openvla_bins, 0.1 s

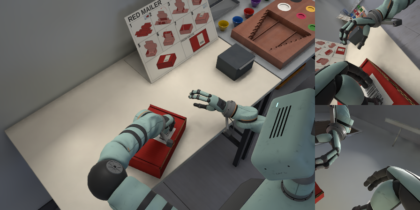R 135 -17 1253, -87 -11 48, -35 -55 -75, 44, tips 13 11 105, 18 68 106, 4 68 105. L 32 99 1215, 1 59 80, -50 70 -51, 31, tips 12 -18 104, 18 -61 105, 3 -61 105. Base. Camera 1116, -1 -60 -80

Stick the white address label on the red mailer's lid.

128 128 128 128 128 128 140 128 128 128 128 128 128 128 128 128 128 128 128 128 128 128 95 128 128 128 128 128 128 128 128 128 128 128 128
